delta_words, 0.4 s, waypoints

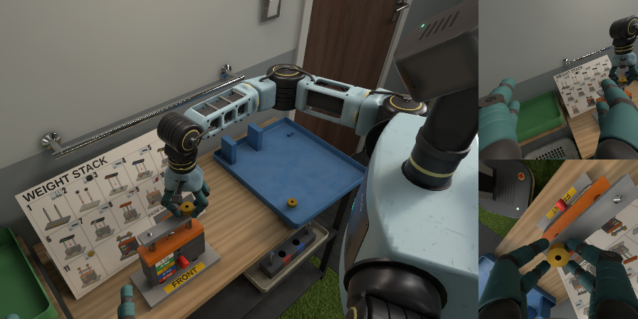R -105 653 568, 0 100 0, -100 0 5, 23, tips 18 -20 131, 19 19 131, -19 20 131, -19 -20 131. L -195 455 208, -51 7 86, 83 32 47, 112, tips 19 66 131, 19 -66 131, -19 -66 131, -19 66 131. Base. Camera 871, 2 66 75, 100 -3 0

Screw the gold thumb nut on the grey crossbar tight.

R right 0 ccw 30 open 1i500500500m500500500r500500500 L right 0 tipaway 0 B500500500
